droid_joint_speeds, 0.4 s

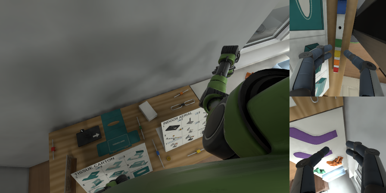R joints 50 37 61 -26 -104 -40, 460 -745 1089, 27 -32 -91, 94 -11 32, 42, tips 0 -30 145, 12 29 147, -12 29 147. L joints -89 -29 89 35 -66 72, 47 95 802, 15 0 -99, -99 2 -15, 29, tips 0 24 146, 12 -22 146, -12 -23 146. Torso joints 840. Base. Camera 95 -26 1829, 47 -18 -87, -36 -93 0

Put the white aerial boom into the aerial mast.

[0.00, 0.00, 0.00, 0.00, 0.00, 0.00, 0.66, 0.000, 0.000, 0.000, 0.000, 0.000, 0.000, 0.000, 0.000, 0.000, 0.04, 0.05, -0.14, 0.02, 0.05, -0.09, 0.94, 0.000, -0.033, -0.010, 0.000, 0.023, -0.006, 0.000, 0.024, -0.006, 0.000, 0.000, 0.000, 0.000]
